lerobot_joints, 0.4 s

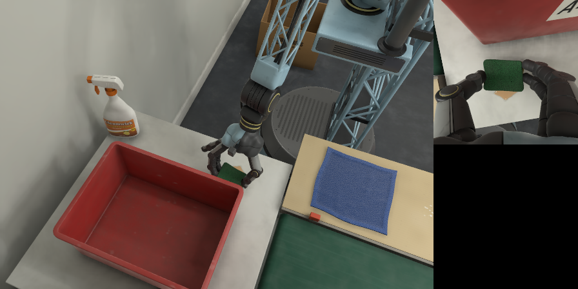R joints -68 45 5 108 -3 3 86, 279 714 66, 8 41 -91, 98 -20 0, 73, tips 0 -52 176, 30 41 178, 0 44 178, -30 120 161. Torso joints 472. Camera 163 1218 1014, 17 -52 -84, -93 -37 3
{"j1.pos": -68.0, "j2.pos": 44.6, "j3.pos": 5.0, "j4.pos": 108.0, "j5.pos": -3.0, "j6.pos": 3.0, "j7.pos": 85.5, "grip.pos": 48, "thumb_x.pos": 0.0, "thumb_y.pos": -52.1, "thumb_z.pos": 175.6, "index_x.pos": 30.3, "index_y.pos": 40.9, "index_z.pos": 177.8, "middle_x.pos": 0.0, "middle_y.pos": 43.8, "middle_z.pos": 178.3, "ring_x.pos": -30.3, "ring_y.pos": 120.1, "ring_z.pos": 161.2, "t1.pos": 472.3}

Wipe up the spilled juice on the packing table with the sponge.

{"j1.pos": -68.3, "j2.pos": 48.5, "j3.pos": 4.5, "j4.pos": 107.3, "j5.pos": -2.5, "j6.pos": -0.7, "j7.pos": 85.1, "grip.pos": 38, "thumb_x.pos": 0.0, "thumb_y.pos": -48.7, "thumb_z.pos": 175.8, "index_x.pos": 30.3, "index_y.pos": 39.7, "index_z.pos": 178.0, "middle_x.pos": 0.0, "middle_y.pos": 39.1, "middle_z.pos": 177.7, "ring_x.pos": -30.3, "ring_y.pos": 117.7, "ring_z.pos": 162.6, "t1.pos": 472.4}
